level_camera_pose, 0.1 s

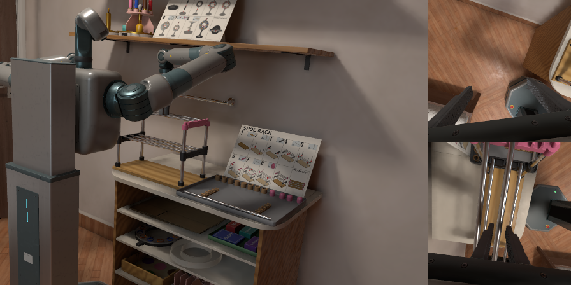R -215 284 1833, 0 100 0, -55 0 -84, 28. L -704 342 2000, 0 100 0, 99 0 -13, 128. Base. Camera 602, 2 22 98, 100 -8 0
R446571708500600500445500416028 L324586750500600500599500487128 B500500500

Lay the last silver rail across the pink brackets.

R454567699500600499445500416028
